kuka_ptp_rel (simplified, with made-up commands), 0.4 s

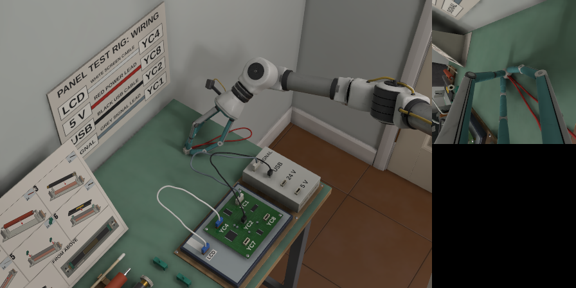R joints 51 39 -50 49 -72 56 -74, 760 -219 21, 43 64 -64, -35 -54 -77, 9, tips 0 -2 198, 15 6 199, -13 5 200. Torso joints 389. Base. Camera 172 761 1437, 29 -56 -78, -89 -46 0

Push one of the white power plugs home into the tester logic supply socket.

PTP_REL {A1 -0.02, A2 0.05, A3 0.00, A4 0.10, A5 -0.01, A6 -0.02, A7 0.05}
GRIP(15.5)
SET_thumb({thumb_x 0.0, thumb_y -3.1, thumb_z 0.1})
SET_index({index_x 2.7, index_y 2.2, index_z 0.3})
SET_middle({middle_x -2.6, middle_y 2.1, middle_z 0.3})
